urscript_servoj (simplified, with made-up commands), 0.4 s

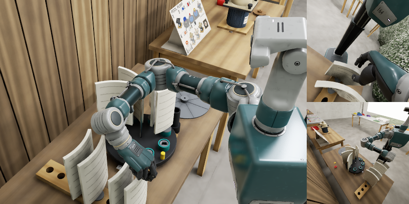R joints 75 43 -78 111 117 -95 -87, 359 -72 977, 0 0 -100, -92 39 0, 30, tips 15 24 125, 24 70 126, 6 69 125, -10 40 66, -21 39 60. Torso joints 710. Base. Camera 337 551 1801, -1 -76 -64, -100 -3 4
servoj([1.3062, 0.7475, -1.3592, 1.9453, 2.0451, -1.6497, -1.5163])
rq_move(175)
set_thumb([0.015, 0.024, 0.125])
set_index([0.024, 0.070, 0.126])
set_middle([0.006, 0.069, 0.125])
set_ring([-0.010, 0.040, 0.066])
set_little([-0.021, 0.039, 0.060])
set_torso([0.710])
set_base([0.000, 0.000, 0.0000])

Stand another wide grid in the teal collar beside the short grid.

servoj([1.3007, 0.7490, -1.3583, 1.9418, 2.0411, -1.6491, -1.5213])
set_index([0.023, 0.070, 0.125])
set_base([0.000, 0.000, 0.0001])
